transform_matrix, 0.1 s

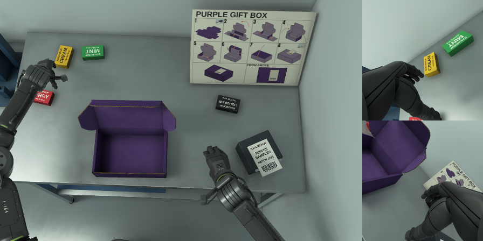R 499 -200 1012, 15 8 -99, 85 50 17, 70, tips 13 -2 104, 18 80 105, 4 81 105, -10 81 102, -23 81 89. L 704 428 935, 0 0 -100, -89 -46 0, 73, tips 12 3 104, 18 -82 105, 4 -82 105, -10 -82 103, -23 -81 89. Base. Camera 214 -171 2160, 34 8 -94, 25 -97 1
right matrix: -0.502 0.852 0.151 0.499 0.865 0.495 0.081 -0.200 -0.005 0.172 -0.985 1.012; gripper: 0.070; thumb: 0.013 -0.002 0.104; index: 0.018 0.080 0.105; middle: 0.004 0.081 0.105; ring: -0.010 0.081 0.102; little: -0.023 0.081 0.089
left matrix: 0.463 -0.886 -0.002 0.704 -0.886 -0.463 0.001 0.428 -0.001 0.001 -1.000 0.935; gripper: 0.073; thumb: 0.012 0.003 0.104; index: 0.018 -0.082 0.105; middle: 0.004 -0.082 0.105; ring: -0.010 -0.082 0.103; little: -0.023 -0.081 0.089
base: 0.000 0.000 0.000

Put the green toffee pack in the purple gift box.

right matrix: -0.502 0.852 0.150 0.500 0.865 0.495 0.083 -0.200 -0.004 0.172 -0.985 1.012; little: -0.023 0.082 0.089
left matrix: 0.463 -0.886 -0.002 0.705 -0.886 -0.463 0.002 0.429 -0.002 0.001 -1.000 0.934; little: -0.023 -0.082 0.089
base: 0.045 0.012 -0.062
